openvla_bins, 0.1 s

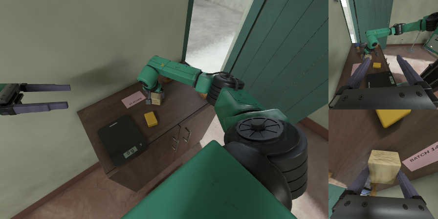R -47 -81 758, 9 21 97, -98 -18 13, 70. L -282 -38 378, 89 -9 44, 40 61 -68, 80. Camera 1414, 0 -58 -81

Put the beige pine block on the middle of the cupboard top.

128 131 131 128 128 128 190 128 128 128 128 128 128 255
